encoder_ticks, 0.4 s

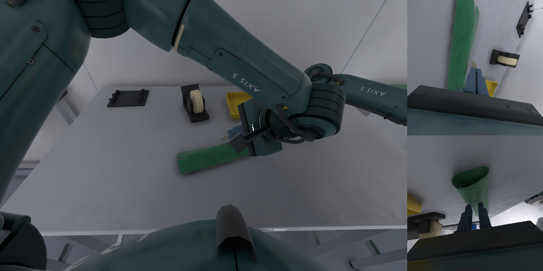R joints 87 39 -93 83 -48 74 -81, 470 -88 46, -30 62 -72, -90 -44 -1, 15. L joints 122 -11 -113 97 -86 92 -141, 414 -24 96, 49 44 -75, 69 33 65, 1. Torso joints 260. Base. Head 8 45. Camera 109 11 390, 70 10 -71, 14 -99 0
3043,2494,989,2990,1497,2891,1124,15,3439,1922,760,3153,1074,3098,447,1,260,0,0,2048,2138,2563

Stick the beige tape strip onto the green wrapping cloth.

3042,2493,986,2989,1493,2891,1126,15,3426,1902,757,3158,1075,3096,478,0,260,0,0,2048,2138,2563
